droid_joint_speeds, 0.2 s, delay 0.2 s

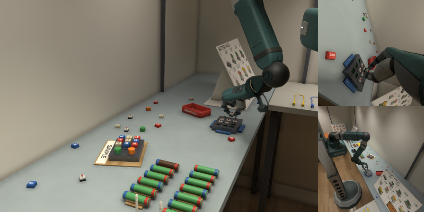R joints 34 80 134 -87 -41, 337 -197 71, 9 -53 -84, 99 -3 12, 2, tips 16 34 124, 16 60 125, 6 43 70. Torso joints 848. Base. Camera 163 833 426, 39 -87 -31, -91 -41 1

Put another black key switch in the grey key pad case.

[0.02, 0.13, -0.13, 0.01, 0.02, 1.00, 0.000, 0.000, 0.000, 0.000, 0.000, 0.000, 0.000, 0.000, 0.000, 0.000, 0.000, 0.000, 0.00]
